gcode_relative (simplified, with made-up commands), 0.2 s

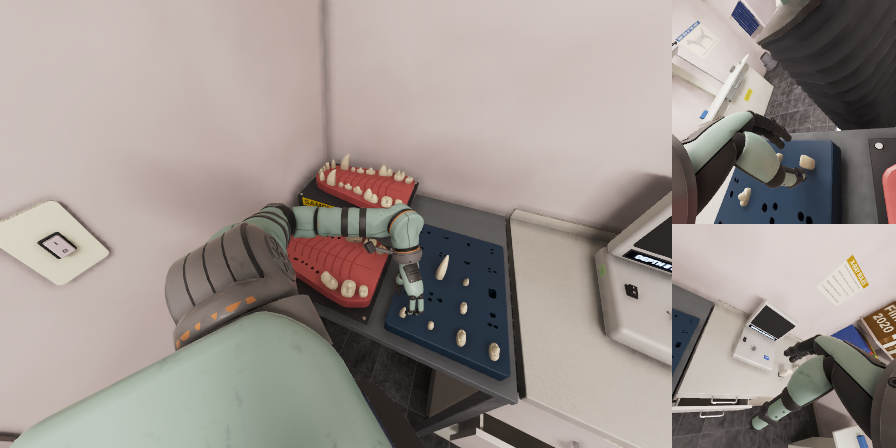R 429 -172 624, 0 0 -100, 100 0 0, 81, tips 13 -10 103, 18 89 104, 3 90 105. L 332 229 66, 0 0 -100, 21 98 0, 40, tips 13 -13 105, 20 -66 105, 5 -66 106. Base. Head 58 44. Camera 36 71 608, 38 62 -69, 85 -52 0

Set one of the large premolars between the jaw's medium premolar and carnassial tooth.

T2 G91 G1 X15.2 Y-23.3 Z-1.3 A0.3 B0.2 C8.4 S39.8
